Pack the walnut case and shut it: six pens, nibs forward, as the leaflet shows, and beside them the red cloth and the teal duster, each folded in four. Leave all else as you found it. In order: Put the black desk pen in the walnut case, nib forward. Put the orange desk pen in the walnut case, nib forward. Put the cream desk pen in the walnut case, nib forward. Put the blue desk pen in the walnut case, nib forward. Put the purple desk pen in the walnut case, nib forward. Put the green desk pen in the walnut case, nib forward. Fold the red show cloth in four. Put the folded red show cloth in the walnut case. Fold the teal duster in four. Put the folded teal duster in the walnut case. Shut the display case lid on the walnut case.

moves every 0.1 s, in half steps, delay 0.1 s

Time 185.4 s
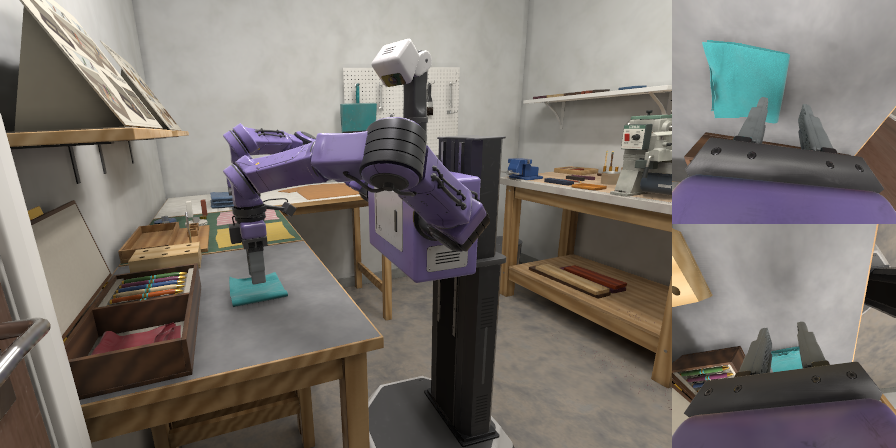C515 R436563496500600500595500531038e470517572 L452581437500600501534501406044e521513389

L491560522510488505500
L491568522510490505495
L494564514e485528492
L497556508504496502500
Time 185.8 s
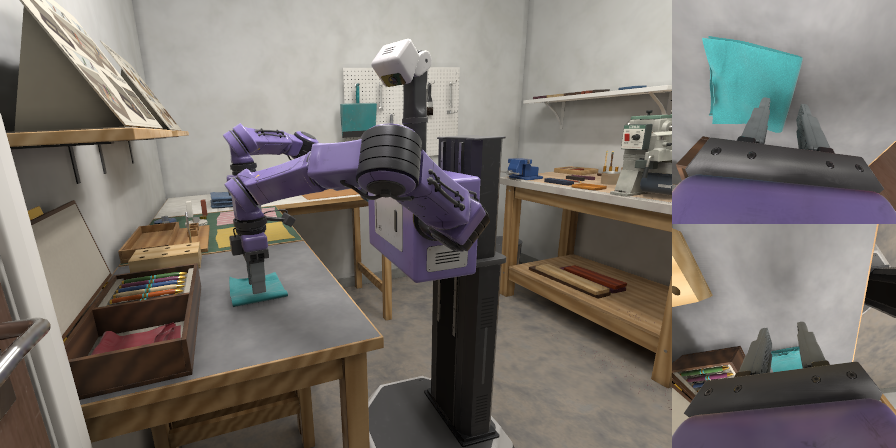C515 R436563495500600500595500531038e470517572 L451590439498600505539505408039e518517388

L500544503
L500532503
L500520503
L497512506501500501490
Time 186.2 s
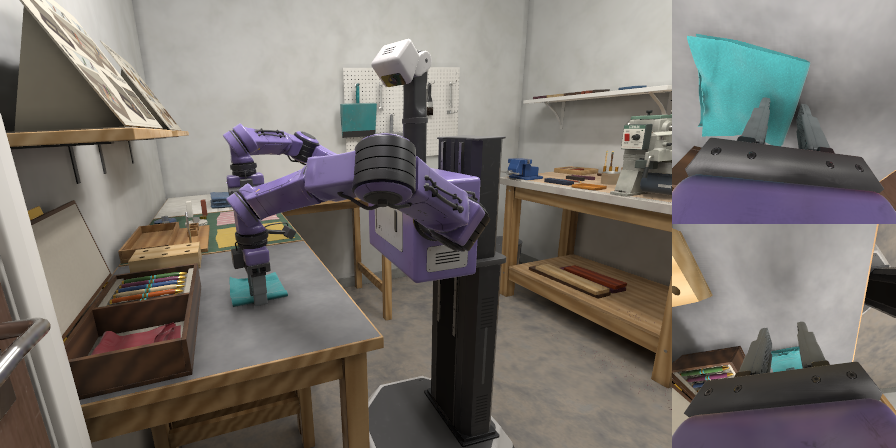C515 R436563495500600500595500531038e470518572 L450595440497600506539506408038e517519388

L495506510
L495506513504500502490
L495506515
L494506517506500500490
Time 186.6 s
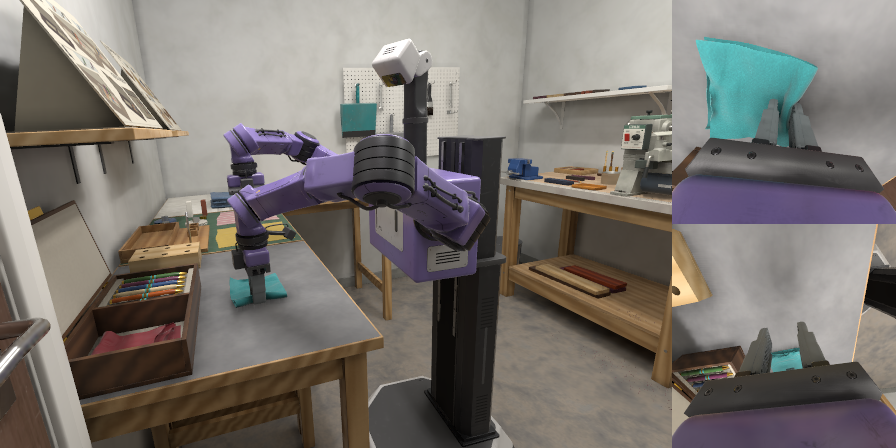C515 R436563495500600500595500531038e470518572 L450595442496600508539509408010e516519388

L492506518504500502500
L494506517503500500495
L492506515501500501495
L495506513
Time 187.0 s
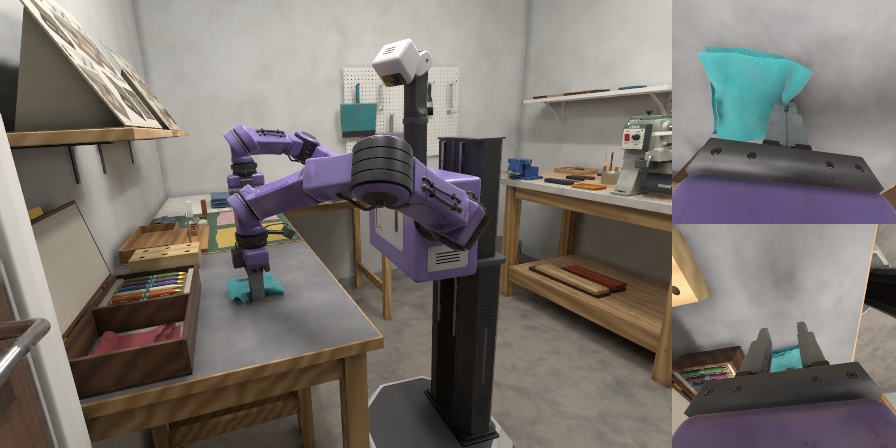C515 R436563495500600500595500531038e470518572 L449595444496600509539510409004e515519389

L495506510
hold
L498506504501500499490
L500504503500502497500
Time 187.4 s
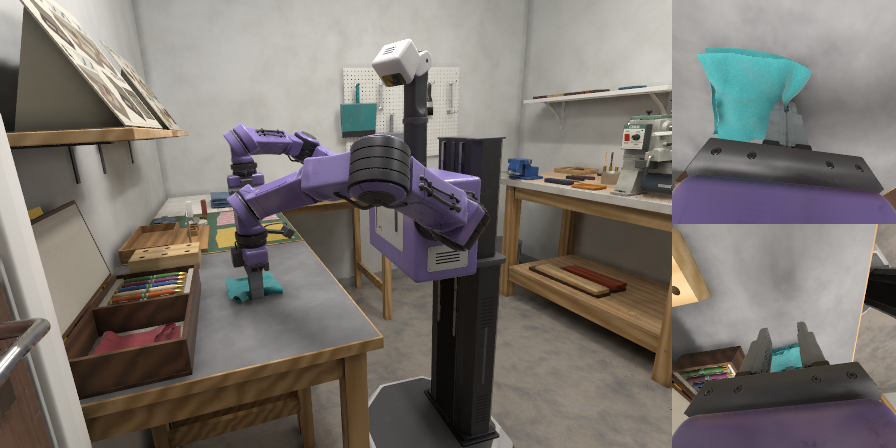C515 R436563496500600500595500531038e470518572 L448595445495599509539510409004e515519390

L500492500497510497500
L502476496493520498500e498498504
L502448487487540498500e503490506
L504426478483556496500e507484505
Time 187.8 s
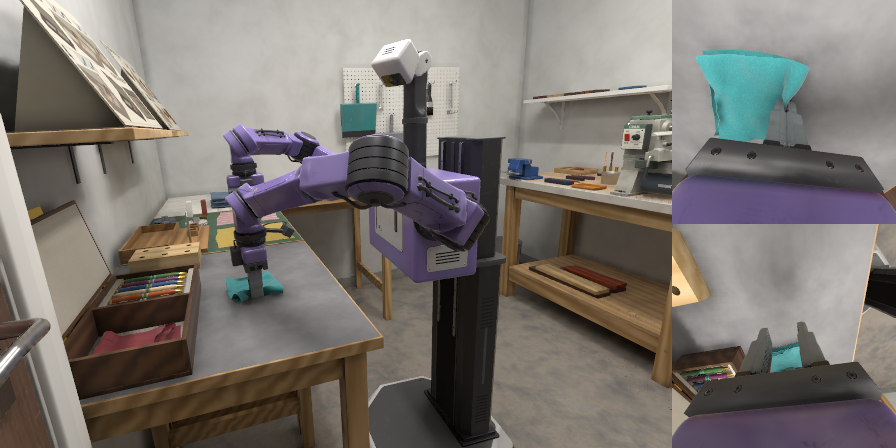C515 R436563496500600500595500531038e470518572 L449592444498600506529507405004e515519390

L503418459480574499500e513486496
L501422442480586502500e521494484
L496438422480594505500e527508467
L494450411483598508500e533520456
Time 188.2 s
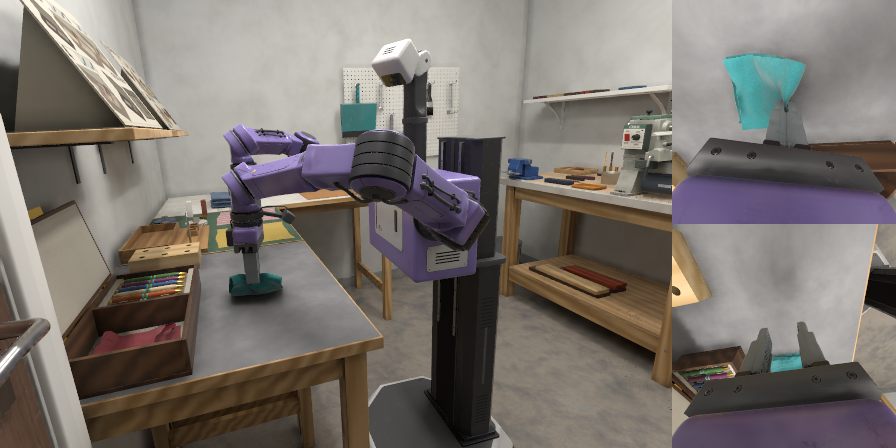C515 R436563496500600500595500531038e470518572 L449581437498600499493498400003e517518388

L493458403483600508500e536528451
L492464402484600509500e539534448
L490464400484600509500e539538448
L490464400486600508500e540540449
